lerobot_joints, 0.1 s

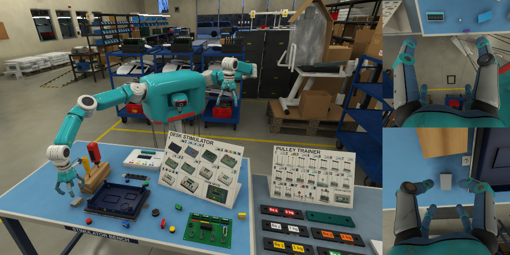R joints 55 87 -91 51 -59 65 151, 361 -736 85, -1 0 -100, 100 -4 -1, 64, tips 0 -39 123, 39 0 123, 0 39 123, -39 0 123. L joints 94 50 -57 101 -73 107 -16, 415 154 369, 0 0 -100, 0 -100 0, 126, tips 0 73 123, 73 0 123, 0 -73 123, -73 0 123. Torso joints 562. Base. Camera 1322 -618 800, -77 44 -45, 51 86 -2
{"right_j1.pos": 55.3, "right_j2.pos": 87.0, "right_j3.pos": -91.0, "right_j4.pos": 50.5, "right_j5.pos": -59.0, "right_j6.pos": 64.9, "right_j7.pos": 150.7, "right_grip.pos": 51, "right_thumb_x.pos": 0.0, "right_thumb_y.pos": -39.1, "right_thumb_z.pos": 123.0, "right_index_x.pos": 38.7, "right_index_y.pos": 0.0, "right_index_z.pos": 122.7, "right_middle_x.pos": 0.0, "right_middle_y.pos": 38.7, "right_middle_z.pos": 122.7, "right_ring_x.pos": -38.7, "right_ring_y.pos": 0.0, "right_ring_z.pos": 122.7, "left_j1.pos": 94.2, "left_j2.pos": 50.5, "left_j3.pos": -57.1, "left_j4.pos": 100.7, "left_j5.pos": -73.2, "left_j6.pos": 107.1, "left_j7.pos": -15.7, "left_grip.pos": 100, "left_thumb_x.pos": 0.0, "left_thumb_y.pos": 72.7, "left_thumb_z.pos": 123.1, "left_index_x.pos": 72.8, "left_index_y.pos": 0.0, "left_index_z.pos": 123.1, "left_middle_x.pos": 0.0, "left_middle_y.pos": -72.8, "left_middle_z.pos": 123.1, "left_ring_x.pos": -72.8, "left_ring_y.pos": 0.0, "left_ring_z.pos": 123.1, "t1.pos": 561.7, "forward.pos": 0.0, "left.pos": 0.0, "turn_left.pos": 0.0}

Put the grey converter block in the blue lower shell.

{"right_j1.pos": 52.5, "right_j2.pos": 83.7, "right_j3.pos": -90.7, "right_j4.pos": 46.7, "right_j5.pos": -57.4, "right_j6.pos": 63.1, "right_j7.pos": 149.3, "right_grip.pos": 51, "right_thumb_x.pos": 0.0, "right_thumb_y.pos": -39.3, "right_thumb_z.pos": 123.0, "right_index_x.pos": 39.0, "right_index_y.pos": 0.0, "right_index_z.pos": 122.7, "right_middle_x.pos": 0.0, "right_middle_y.pos": 39.0, "right_middle_z.pos": 122.7, "right_ring_x.pos": -39.0, "right_ring_y.pos": 0.0, "right_ring_z.pos": 122.7, "left_j1.pos": 94.2, "left_j2.pos": 50.4, "left_j3.pos": -57.2, "left_j4.pos": 100.6, "left_j5.pos": -73.2, "left_j6.pos": 107.1, "left_j7.pos": -15.7, "left_grip.pos": 100, "left_thumb_x.pos": 0.0, "left_thumb_y.pos": 72.7, "left_thumb_z.pos": 123.1, "left_index_x.pos": 72.8, "left_index_y.pos": 0.0, "left_index_z.pos": 123.1, "left_middle_x.pos": 0.0, "left_middle_y.pos": -72.8, "left_middle_z.pos": 123.1, "left_ring_x.pos": -72.8, "left_ring_y.pos": 0.0, "left_ring_z.pos": 123.1, "t1.pos": 561.6, "forward.pos": 0.2, "left.pos": 0.0, "turn_left.pos": 0.0}
